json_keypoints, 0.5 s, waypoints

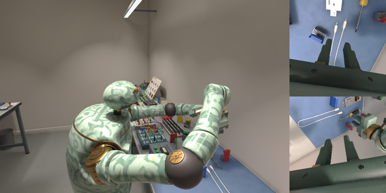R 535 -79 385, 23 47 -86, -24 88 42, 27. L 614 136 184, 0 0 -100, 99 14 0, 27. Base. Camera 257 -750 730, -3 96 -28, 100 3 -1
{"right": {"points": [508.5, -135.2, 488.0, 541.1, -100.1, 375.5, 529.9, -58.5, 395.2]}, "left": {"points": [613.0, 135.3, 304.5, 636.8, 138.9, 184.6, 590.2, 132.5, 184.4]}, "base": [0.0, 0.0, 0.000]}

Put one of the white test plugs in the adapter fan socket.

{"right": {"points": [508.2, -139.5, 488.5, 540.8, -104.4, 376.0, 529.6, -62.7, 395.7]}, "left": {"points": [607.8, 141.3, 178.5, 631.3, 145.2, 58.6, 584.8, 138.4, 58.4]}}
